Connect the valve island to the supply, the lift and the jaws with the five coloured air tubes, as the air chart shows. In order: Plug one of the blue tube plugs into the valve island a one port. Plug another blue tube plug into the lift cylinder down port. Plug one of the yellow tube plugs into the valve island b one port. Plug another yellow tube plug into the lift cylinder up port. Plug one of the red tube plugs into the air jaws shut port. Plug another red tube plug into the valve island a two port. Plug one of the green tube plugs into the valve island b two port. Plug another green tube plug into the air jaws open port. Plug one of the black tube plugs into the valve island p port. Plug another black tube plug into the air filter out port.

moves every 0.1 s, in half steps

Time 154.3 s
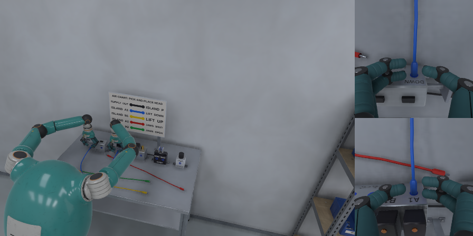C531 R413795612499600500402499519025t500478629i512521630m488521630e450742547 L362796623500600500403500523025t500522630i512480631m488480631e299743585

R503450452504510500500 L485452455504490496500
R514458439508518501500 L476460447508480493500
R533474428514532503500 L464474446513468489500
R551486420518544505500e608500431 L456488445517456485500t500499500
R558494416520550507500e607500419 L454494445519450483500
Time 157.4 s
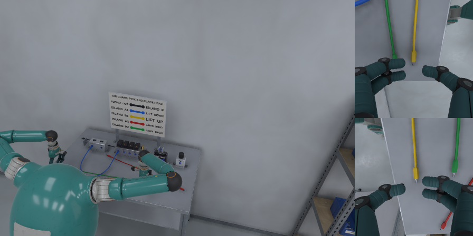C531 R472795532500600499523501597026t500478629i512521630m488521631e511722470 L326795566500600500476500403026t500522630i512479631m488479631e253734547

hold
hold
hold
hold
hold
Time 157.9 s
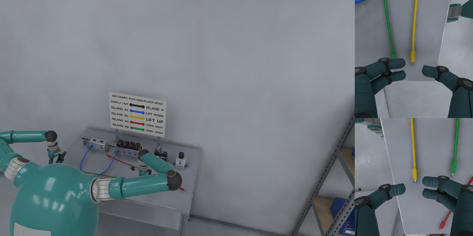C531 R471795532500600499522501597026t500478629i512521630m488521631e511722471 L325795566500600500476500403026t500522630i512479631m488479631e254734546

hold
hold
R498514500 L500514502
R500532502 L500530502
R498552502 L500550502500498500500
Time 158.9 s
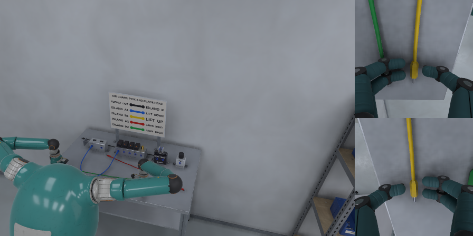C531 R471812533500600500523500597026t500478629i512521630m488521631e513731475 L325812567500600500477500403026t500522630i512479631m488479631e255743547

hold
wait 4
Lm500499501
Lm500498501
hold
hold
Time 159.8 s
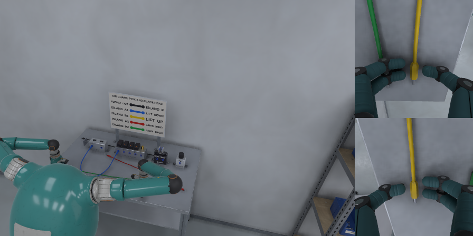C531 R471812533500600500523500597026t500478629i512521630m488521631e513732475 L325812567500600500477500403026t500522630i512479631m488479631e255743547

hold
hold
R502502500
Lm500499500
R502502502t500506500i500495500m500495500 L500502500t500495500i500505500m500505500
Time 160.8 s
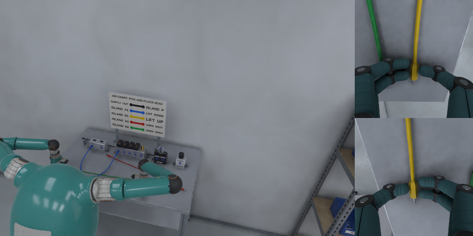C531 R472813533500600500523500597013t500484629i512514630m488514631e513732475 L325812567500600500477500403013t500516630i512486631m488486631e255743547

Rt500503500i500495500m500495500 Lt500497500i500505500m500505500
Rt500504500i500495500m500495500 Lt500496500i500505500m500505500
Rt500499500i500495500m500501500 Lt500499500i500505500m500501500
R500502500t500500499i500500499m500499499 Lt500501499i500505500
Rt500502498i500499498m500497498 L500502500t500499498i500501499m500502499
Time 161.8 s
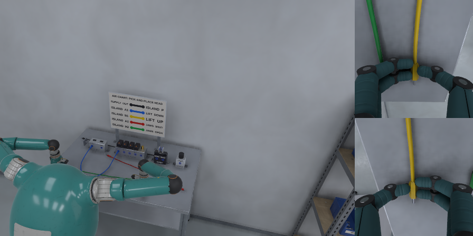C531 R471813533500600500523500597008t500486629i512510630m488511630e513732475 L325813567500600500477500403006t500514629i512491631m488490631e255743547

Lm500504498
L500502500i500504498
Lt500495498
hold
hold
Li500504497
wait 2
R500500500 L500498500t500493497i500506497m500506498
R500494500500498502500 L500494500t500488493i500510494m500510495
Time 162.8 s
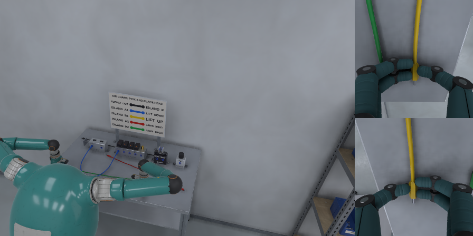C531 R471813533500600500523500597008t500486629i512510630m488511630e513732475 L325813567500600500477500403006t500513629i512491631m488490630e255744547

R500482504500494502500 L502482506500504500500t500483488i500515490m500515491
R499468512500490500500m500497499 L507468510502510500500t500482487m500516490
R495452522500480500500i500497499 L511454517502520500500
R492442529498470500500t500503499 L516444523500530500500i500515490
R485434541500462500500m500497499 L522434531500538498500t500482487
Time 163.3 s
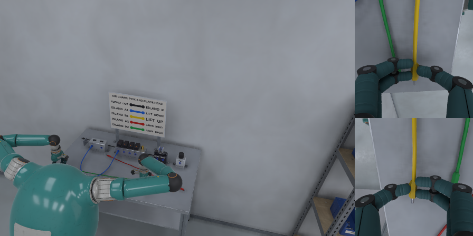C531 R471803537500600500508500600006t500486629i512510631m488510630e512730477 L328803571500600501464501407005t500513629i512491631m488491631e256740549

R475430552500454500500t500504498i500496498 L527430536500544500500
R468428558500448500500t500505498i500495498m500496499 L531430540500550500500
R462426563500444500500i500495497m500496498 L535428542500554500500
R460426565500444500500t500506497i500494497m500495498 L537426542500556500500
R458428565500442502500 L537426542500556500500
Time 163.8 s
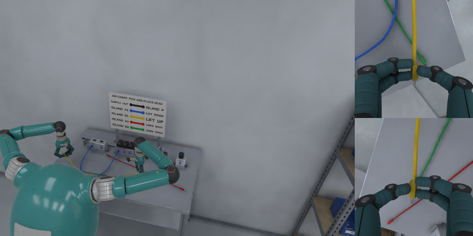C531 R462783553500600500461500592006t500487629i512510631m488510630e509733494 L336783581501600501425501433005t500513629i512491631m488491631e266736558

R458434565500444502500t500507496i500493496m500494497 L537432542500556500500
R452440565500444500500e458482583 L543438539500556500500e552468535
R438458564500446500500t500508496i500492496e450474584 L557456536500554502500e560464534
R422478563500448500500e443476580 L568478531500550500500e566468534
R412498562502450500500t500509495i500491495m500493497e437484580 L578498527500548500500e570480533
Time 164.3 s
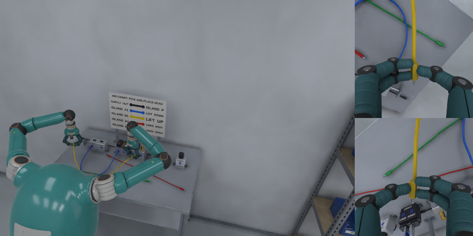C531 R447770570500600499421500561005t500487630i512510631m488510631e497729517 L350769591500600500403500478005t500513629i512491631m488491631e281728567

R404508561502452502500e429498579 L584508524502548500500e578496533
R404514561502454502500t500510494i500490494m500492496e423510577 L588514524502546500500e582508531
R412518560502458502500i500490493e422512565 L582518527502540498500e578510523
R434542555500468500500t500511493m500491495e435522550 L566540530500530500500
R455556551502478500500i500489493 L548556535502520500500
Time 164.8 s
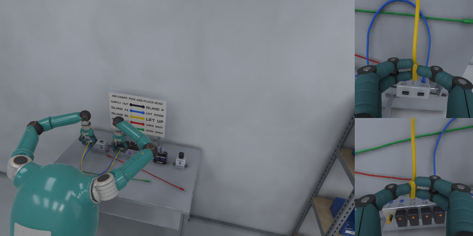C531 R424775586500600499403500525005t500487630i512510631m488509631e477731536 L372774598500600500401500516005t500513629i512491631m488491631e302730574

R479580550t500512493 L533578538500510500500
R495586546t500512492i500488492m500490495 L523584543500504498500
R501588544t500513492 L517584543
R501580544m500489494 L515578543
R503562544t500514491i500487491 L513560543
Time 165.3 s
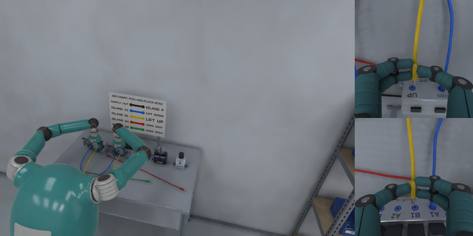C531 R421796599500600499402500521005t500487630i512509631m488509631e468742541 L378796609500600499402500521005t500513629i512491631m488491631e312741575

R507542542 L511542539
R506524530 L506522530
R503514520t500515490i500486490m500488493 L503512520502500500500
L501504510
hold
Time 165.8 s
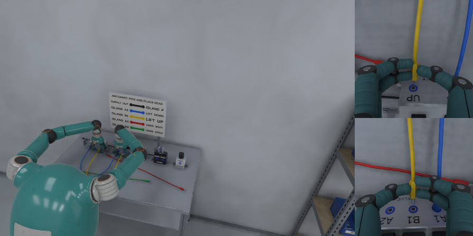C531 R422803606500600500402500521005t500487630i512509631m488509631e463745543 L380802616500600500402500521005t500513629i512491631m488491631e317744575

Rt500517488i500485490m500485491
hold
R502500500500498500500
R502498502500494500500t500518487i500484490 L502502504500502500500
R504496506500488502500t500519486i500484489m500484490 L502502506500504500500
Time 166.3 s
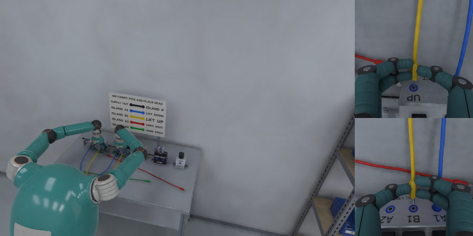C531 R423803607500600500402500518005t500487630i512509632m488509631e463745543 L380802616500600500402500522005t500513629i512491631m488491631e317744575

R505496510 L503502508500504500500
R505498512 L503500508
R501500510 L503500508
R501500510 L501500508
R501500510 L503500508
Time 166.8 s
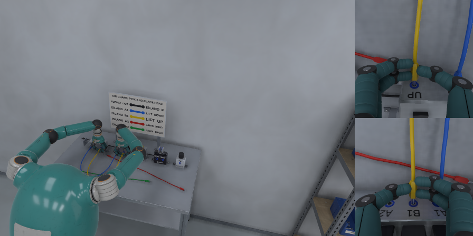C531 R424802609499600500401499515005t500487630i512509632m488509631e462745544 L380803618500600500403500523005t500513629i512491631m488491631e319744575

R501500512 L503498510
R501500512 L503498512
R503500512 L503500512
R503500516 L503500514
R503500518 L503500518
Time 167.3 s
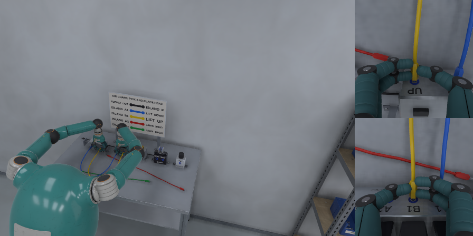C531 R424802611499600499401499515005t500487630i512509632m488509631e459745545 L381803620500600500403500523005t500513629i512491631m488491631e322744575

R503502516 L503500516
R503502520 L503498518
R504502524 L503500522
R506502526 L504500526
R504502526 L504500528
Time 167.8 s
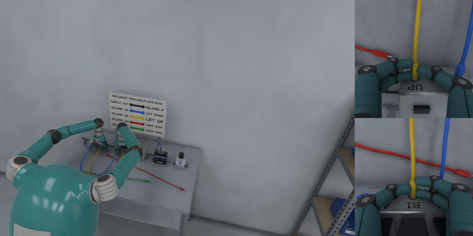C531 R425802613499600499401499515005t500487630i512509632m488509631e456744546 L381803622500600499403500523005t500513630i512491631m488491631e325744574

R500504504500500500500 L500502504500500500500
R500502504 L500500504502500500500
hold
hold
hold
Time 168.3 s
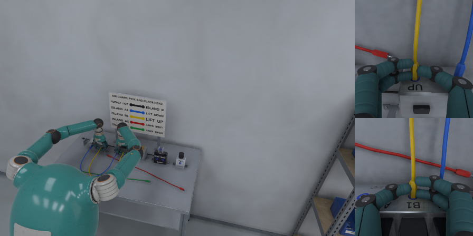C531 R425802613499600499401499515005t500488630i512509632m488509631e457745546 L381803622500600500403500523005t500513630i512491631m488491631e324744575

hold
R500502502502500498500 L500500502
R498502496 L500500498
hold
hold
hold
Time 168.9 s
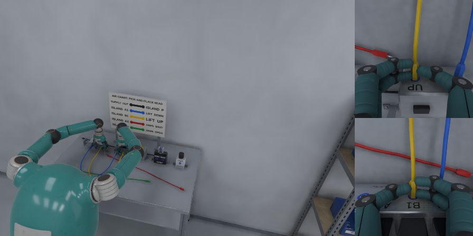C531 R425802613500600500401500515005t500488630i512509631m488509631e458745545 L381803622500600500403500523005t500513630i512491631m488491631e323744575

hold
Rt500517488i500485490m500485491 Lt500483488i500514491m500515491
R498502498t500509493i500493494m500493495 L500498500t500490493i500506495m500507495
R500502500t500500498i500502498m500502499 Lt500500499i500497499m500498499
Rt500497500i500506499m500506500 L500498502t500503500i500494500m500494500
R498498500t500496500i500506499m500506500 L500496502t500504500i500493500m500494500
R498496498t500496501i500506501m500507501 L500494500t500504500
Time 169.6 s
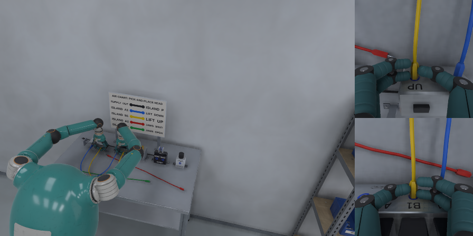C531 R425802613500600500401500515010t500485629i512513630m488511630e458745545 L382802622500600500403500523012t500515629i512487631m488487630e324744575

R496486496t500492501i500508501m500513501 L498486496t500508500i500492500m500492500
R495474490t500494500i500506500m500514501 L497476490t500506500
R496458476m500509501 L495462478m500495500
R500450464500502500500m500501500 L494452466502498498500
R511452451504510502500m500497500 L497452458505494492500
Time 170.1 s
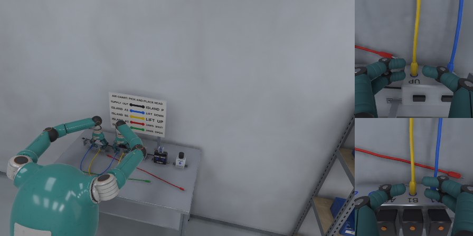C531 R424794608500600500401500515027t500478629i512521630m488524631e463741544 L381794618501600501403500523026t500522629i512479631m488479630e318740575

R526460442510520501500 L505460454509488485500
R550476434516534503500 L515476457514480475500
R568488431522546505500e611494424 L523486460520474465500
R577496429524550504500 L527494460523472460500
R577496429524550504500 L527494460525470458500e437522484
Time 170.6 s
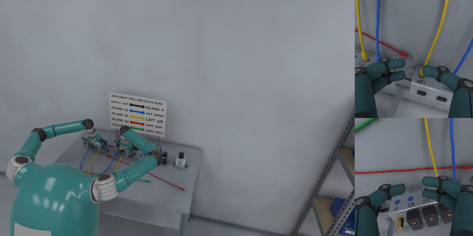C531 R437788591500598518412492546026t500478629i512521630m488521631e489739527 L385788607524595519403523506027t500522629i512479631m488479630e301743574

R575498429524552506500 L529496460525470458500
R575498429526552506500 L531496462523470458500
R577500429524552504500 L531498462523470456500
R576498431522552505500 L531496462523470456500
R576502433515552507500 L533496460520468463500
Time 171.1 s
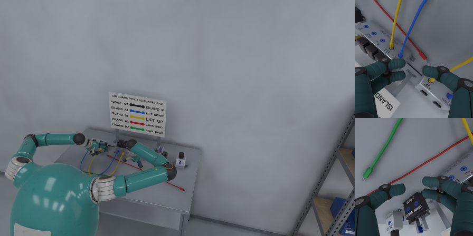C531 R458787572510592539443473577026t500478629i512521630m488521631e507736498 L394786597547573549420559490027t500522629i512479631m488479630e292754570

R576506433503552510500 L534494464512468471500
R580510434491552513500 L536492468495466486500
R578514435483552517500 L536492470476466502500
R580516434479552519500 L536490470463468511500
R580516434479552519500 L536492470457468515500
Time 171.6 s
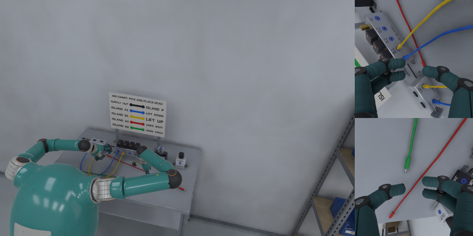C531 R479790554514596526490475596026t500478629i512521630m488521631e512725476 L403784588537575555433562460027t500522629i512479631m488479630e311760571

R578514437479552517500 L536490470455468517500e601472509
R578514435479552517500 L536490468453470519500e591448508
R576514437479548517500 L536492470453470517500e575428507
R572512441481546517500 L534492470453468517500e568420501
R555512456487536513500 L532494472455470517500e562432496
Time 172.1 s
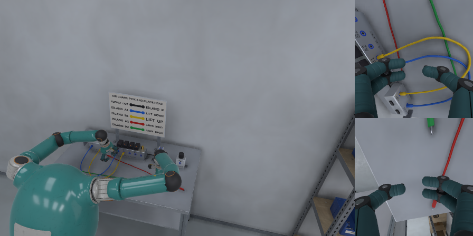C531 R499794536504600504537495593026t500478629i512521630m488521631e510715463 L412783579511596524443526422027t500522629i512479631m488479630e334746573

R536506471491522509500 L530492476459472515500e555444490
R517504485494510504500 L523494482469478510500e540460491
L515494487480486505500e526478492
L508500493490494503500
hold
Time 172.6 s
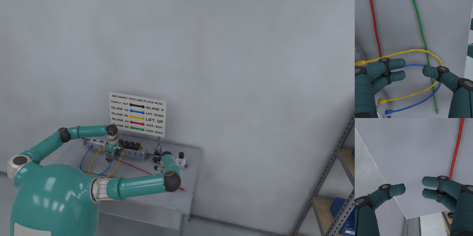C531 R504795532500600500547500588026t500478629i512521630m488521631e509713461 L417781573500600500456500410027t500522629i512479631m488479630e344737571

hold
hold
hold
B503496500
B508489500
B513480500
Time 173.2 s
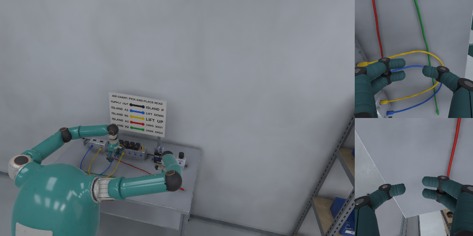C531 R506795533500600500547500588026t500478629i512521630m488521631e511714462 L420781575500600500456500410027t500522629i512479631m488479630e346737572

B518474500
B521470501
B523468501
B522469500
B520472500
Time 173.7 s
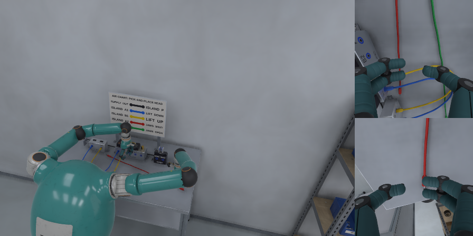C531 R525795541500600500547500588026t500478629i512521630m488521631e529714470 L439782583500600500456500410027t500522629i512479631m488479630e363737579

B516478500
B511485500
B505492500
hold
hold
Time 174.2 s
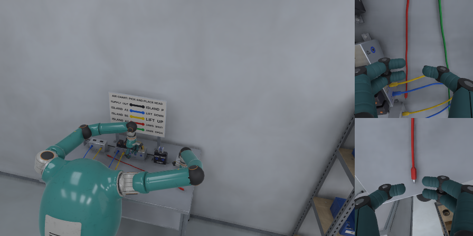C531 R532795544500600500547500588026t500478629i512521630m488521631e537714473 L445781585500600500456500410027t500522629i512479631m488479630e372737582

hold
hold
hold
hold
hold
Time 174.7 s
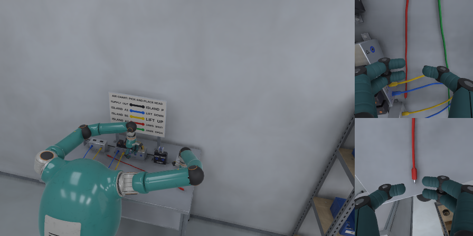C531 R531795544500600500547500588026t500478629i512521630m488521631e537714473 L445781585500600500456500410027t500522629i512479631m488479630e371737582

L501500512
L504500526
L506500532
L506500528
L503500516
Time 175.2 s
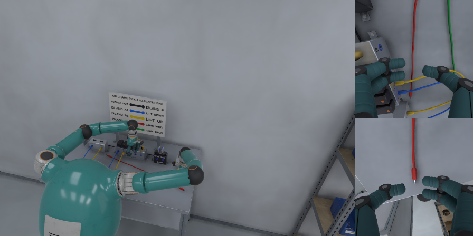C531 R531795544500600500547500588026t500478629i512521630m488521631e537714473 L446781591500600500456500410027t500522629i512479631m488479630e373736582

L500500506
hold
hold
R500514500
R498530500
R498548500
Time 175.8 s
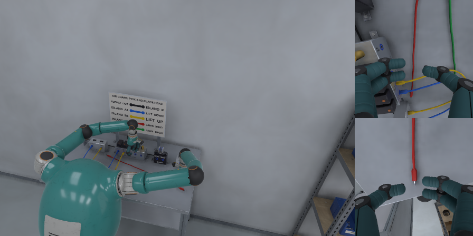C531 R531798544500600500547500588026t500478629i512521630m488521631e537715474 L446781592500600500456500410027t500522629i512479631m488479630e373736582

R498560502500502500500
R498560502
R500550500
R500530498
R500516500
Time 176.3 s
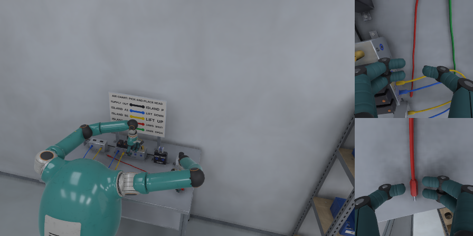C531 R531812544500600500548501588026t500478629i512521630m488521631e539721477 L446782592500600500456500410027t500522629i512479631m488479630e373736582

R500506500
hold
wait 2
R500502500
Rt500504500i500496500m500496500
Ri500495500m500495500
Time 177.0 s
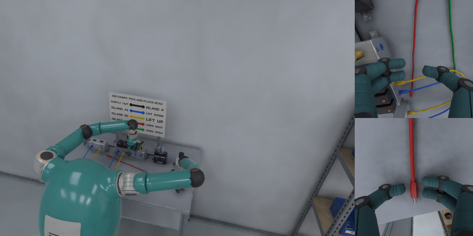C531 R531813544500600500547500588025t500479629i512520630m488521631e539722478 L446781592500600500456500410027t500522629i512479631m488479630e373736582

Rt500504500m500495500
Rt500503500i500495500m500495500
Rt500503500i500495500m500495500
Rt500503500i500495500m500495500
Rt500503500i500495500m500495500
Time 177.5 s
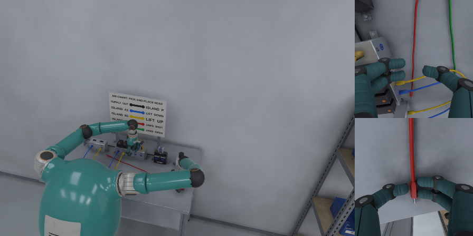C531 R531813544500600500548500588012t500484629i512513630m488513631e539722478 L446782592500600500456500410027t500522629i512479631m488479630e373736582

Rt500504500i500495500m500495500
Rt500504500i500495500m500495500
R500502500t500499500i500495500m500500499
Rt500501499i500499500m500498499
R500504498t500503498i500499498m500497498
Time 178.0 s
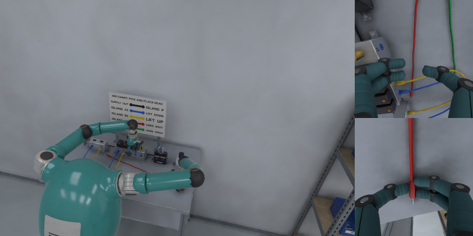C531 R531813544500600500547500588007t500485630i512508631m488511631e539722478 L446781592500600500456500410027t500522629i512479631m488479630e373736582

R500504498t500504498i500498498m500496498
hold
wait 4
R500500500
R500496498
R508490495
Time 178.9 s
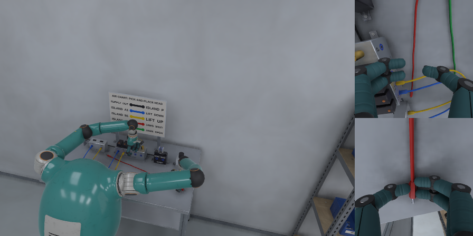C531 R531813544500600499547501588006t500486629i512509630m488510630e539721477 L446782592500600500456500410027t500522629i512479631m488479630e373736582

R517484491m500497499 L500500500
R535484484t500504498
R550486475i500497498m500497499
R568490465t500505498i500496498m500496499
R576494461m500496498
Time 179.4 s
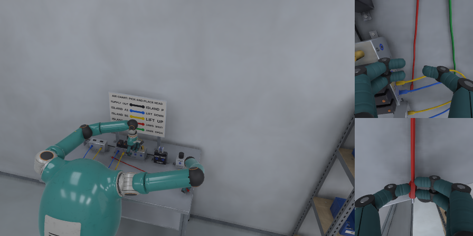C531 R542809538500600500548500588006t500486629i512509631m488509631e537715473 L446782592500600500456500410027t500522629i512479631m488479630e373736582

R581498458
R583500456t500506497i500495497m500495497
R585498456
R583498456t500507496i500494497m500494497
R581498456
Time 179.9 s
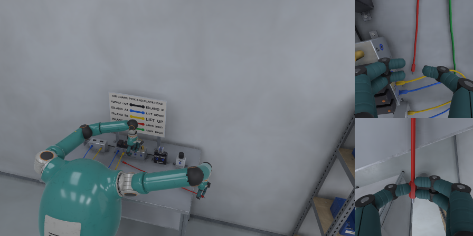C531 R564808526500600500548500588005t500487629i512509631m488509631e536711469 L446782592500600500456500410027t500522629i512479631m488479630e373736582

R576500461t500508495i500493496m500493496
R558500470
R537500481
R517500489t500510495i500492496m500492496
R506500496
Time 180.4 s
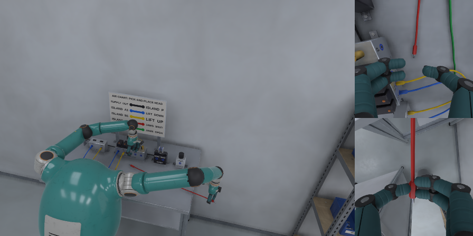C531 R577808519500600500547500588005t500487629i512509631m488509631e536712470 L446782592500600500456500410027t500522629i512479631m488479630e373736582

Rt500511494i500491495m500491495
hold
Rt500511493i500489494m500489494 L500500500500502500500
L502504498500504500500
L504512496500508500500
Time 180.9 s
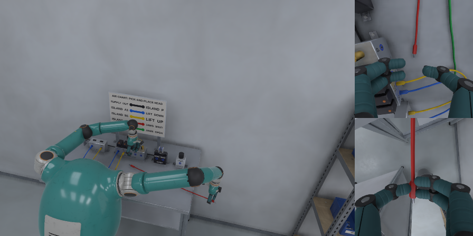C531 R577808519500600500547500588005t500487630i512509632m488509631e536712470 L446782592500600500455500411027t500522629i512479631m488479630e373736582

L502534494
L502554496500504500500
L500566500
L500570500
L500572500
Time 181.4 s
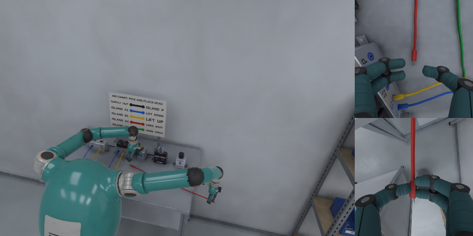C531 R577808519500600500547500588005t500487629i512509632m488509631e536712470 L446796591500600500452500412027t500522629i512479631m488479630e373744581

L500572498
L500564500
L500556500e500522496
L500536500
L500518500
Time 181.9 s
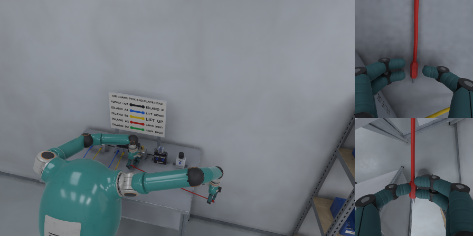C531 R577808519500600500547500588005t500487630i512509632m488509631e536712470 L446811591500600500452500412027t500522629i512479631m488479630e373752580

L500508500
hold
hold
hold
L498500500
L498500502
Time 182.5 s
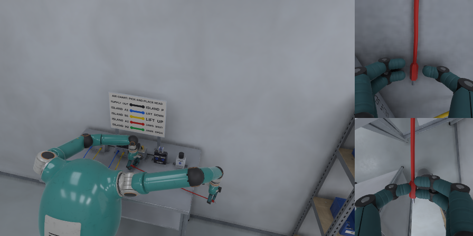C531 R577808519500600500547500588005t500487630i512509632m488509631e536712469 L446812591500600500452500412027t500522629i512479631m488479630e372752580

L498502504t500494500i500505500m500505500
hold
Li500505500m500505500
Lt500497500i500505500m500505500
Lt500498500i500505500m500505500
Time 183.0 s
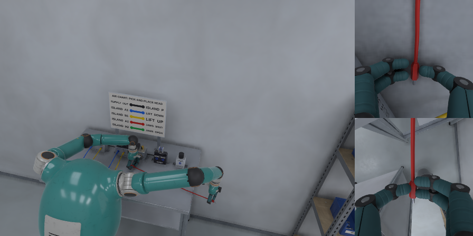C531 R577808519500600500547500588005t500487630i512509632m488509631e536712470 L446813591500600500452500412014t500516630i512485631m488485630e372753580

Lt500498500i500505500m500505500
Lt500497500i500505500m500505500
Lt500496500i500505500m500505500
Lt500501500i500505500m500499500
Lt500500499i500501499m500501499
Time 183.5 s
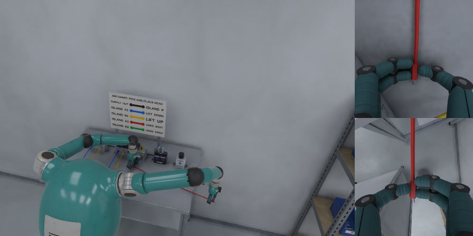C531 R577808519500600500547500588005t500487630i512509632m488509631e536712469 L446812591500600500452500412009t500515630i512491631m488489631e372753580

L498502500t500498498i500501498m500502498
Lt500496498i500501498m500503499
L500502500i500502499m500503499
L500502500
hold
L500504500
hold
L500502500
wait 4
Rt500513491i500488492m500488493 L500498500
